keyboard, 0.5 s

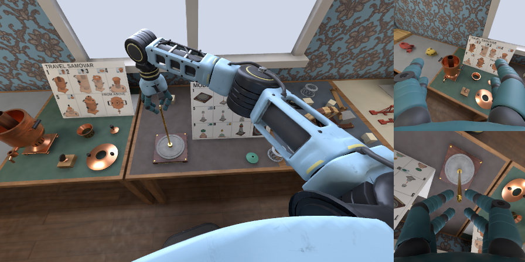R -142 426 425, 0 100 0, -88 0 -48, 16, tips 18 -16 131, 19 16 130, -19 16 131, -19 -16 131. L -603 213 169, -43 38 82, 88 0 47, 112, tips 19 66 131, 19 -66 131, -19 -66 131, -19 66 131. Base. Head -18 54. Camera 722, 0 81 59, 100 0 0

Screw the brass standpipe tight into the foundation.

R> a6 s19 q63
